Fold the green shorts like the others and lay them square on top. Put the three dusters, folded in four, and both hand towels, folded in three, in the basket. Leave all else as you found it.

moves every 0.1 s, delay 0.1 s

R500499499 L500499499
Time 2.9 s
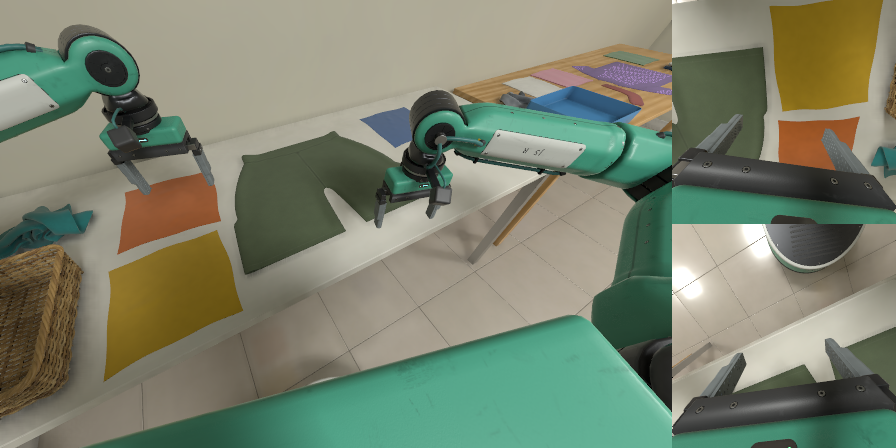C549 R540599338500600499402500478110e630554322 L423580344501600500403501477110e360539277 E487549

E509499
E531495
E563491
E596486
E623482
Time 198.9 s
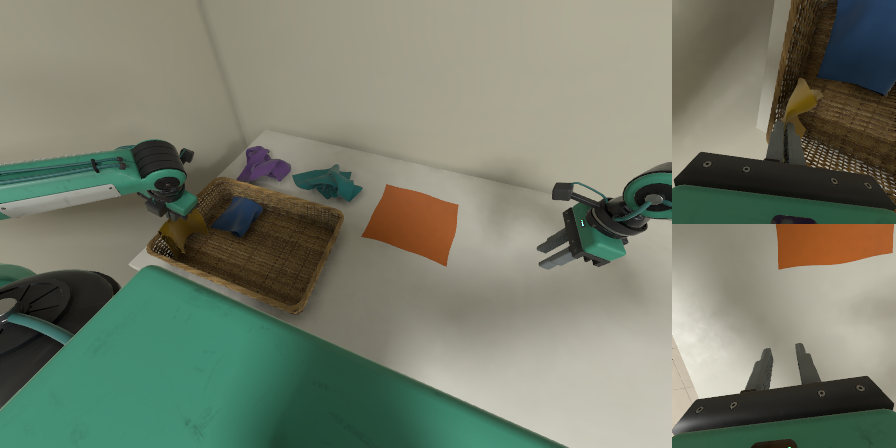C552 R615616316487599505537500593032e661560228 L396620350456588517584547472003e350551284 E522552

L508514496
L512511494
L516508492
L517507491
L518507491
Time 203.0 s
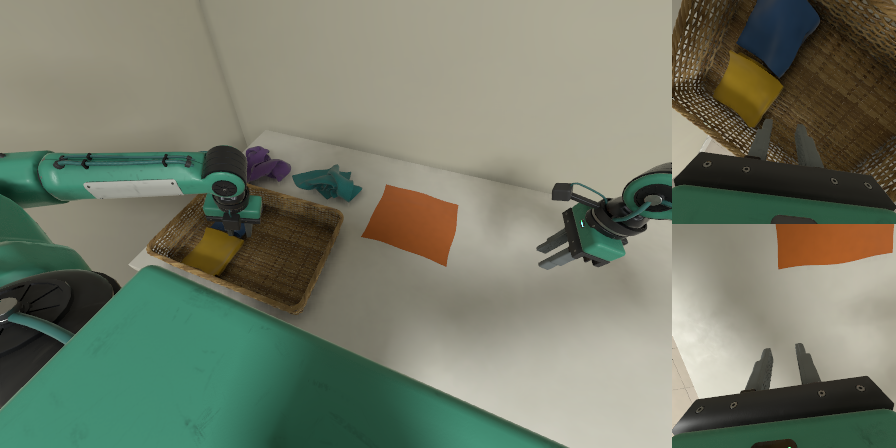C552 R615616316487599505537500593032e660560228 L441623342480598508598519511032e363560314 E522552

L514486509500489495500
L515487509500489496500
L515488509500489496500
L514490508500490497500
L511492506500492498500e508497511
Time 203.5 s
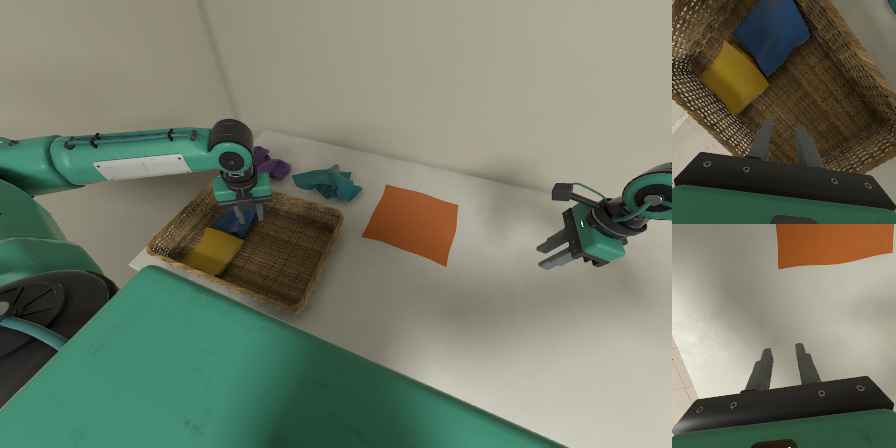C552 R615616316487599505537500593032e660560228 L449616347488599505594510532032e367560320 E522552

L508494505500495498500
L504496502500497499500
hold
hold
hold
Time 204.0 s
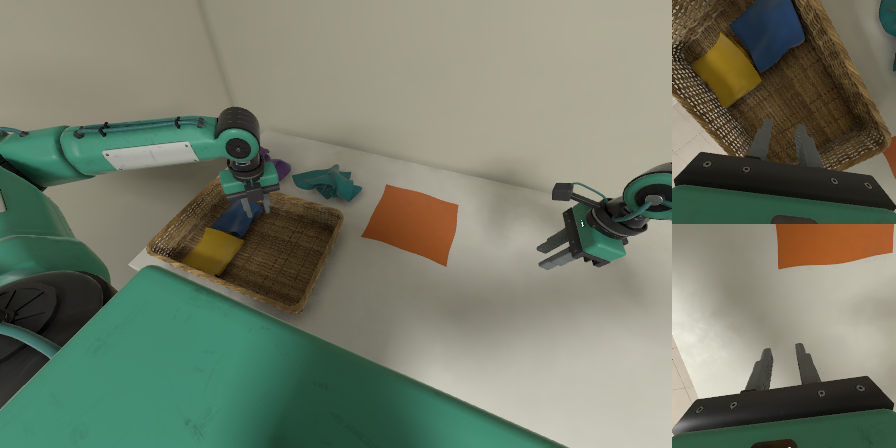C552 R614616316487599505537500593032e660560228 L453613350490599503591508540032e370559323 E522552

hold
L499500499
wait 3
R498499502 L509499503500498499500
R497500506 L520499507500496499500
R496500510 L529500511500494499500
R495501512 L534500513501493498500
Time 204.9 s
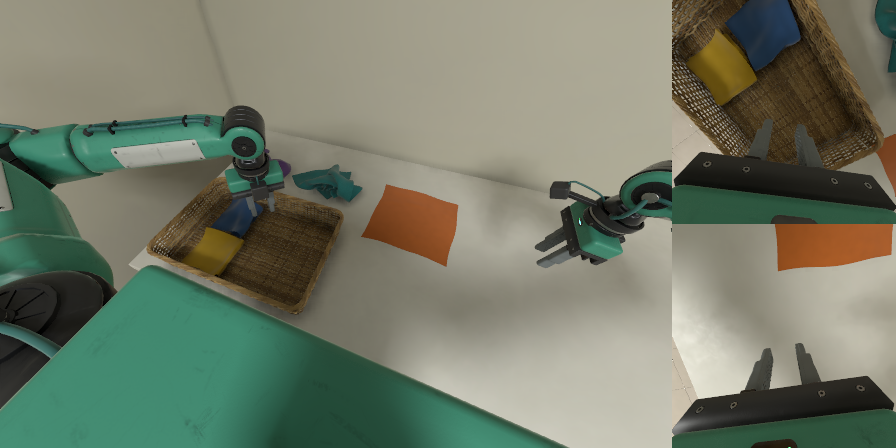C552 R614616318487599506537500593032e660560230 L457613351491600503590507543032e373560327 E522552

R494501513 L536499513501492498500
R494501513 L536499512500492498500
R493501514500500500500 L535499512500493498500
R492501515 L534500513500493498500
R492502515 L534500513500492498500e530501519
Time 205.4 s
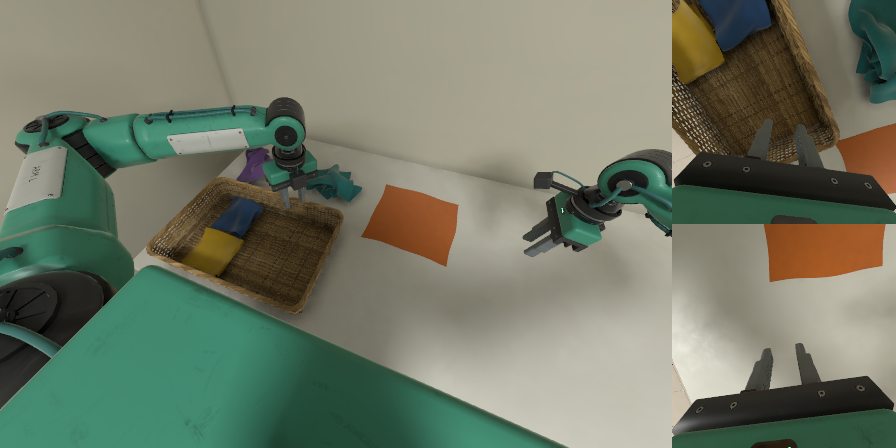C552 R611617325487599505537500593032e658561238 L477614359494600502583504555032e389563341 E522552

R492503515 L534500512500492498500
R492503514500501500500 L533500512501493498500
R492503515 L533500512501493498500
R491503516 L532500512500492498500
R491504516 L532500512500492498500
